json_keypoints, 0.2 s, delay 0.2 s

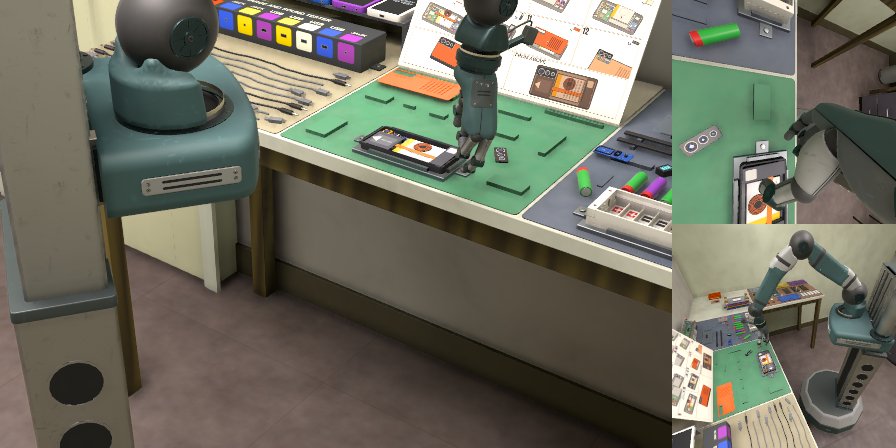R 516 169 53, -7 56 -83, -17 -82 -54, 43, tips 15 7 120, 15 87 121, 7 43 74. Base. Camera -100 -1131 767, 26 82 -51, 95 -30 0
{"arm": {"points": [523.5, 102.4, 152.6, 521.0, 195.4, 70.4, 510.0, 143.4, 36.2], "thumb": [15.3, 7.0, 119.7], "index": [15.2, 87.0, 120.7], "middle": [6.5, 43.3, 74.1]}, "base": [0.0, 0.0, 0.000]}

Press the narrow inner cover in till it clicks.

{"arm": {"points": [543.8, 99.8, 146.4, 526.8, 195.9, 69.8, 534.5, 146.3, 31.8], "thumb": [15.2, 6.9, 119.6], "index": [15.2, 87.0, 120.8], "middle": [6.5, 43.3, 74.2]}}
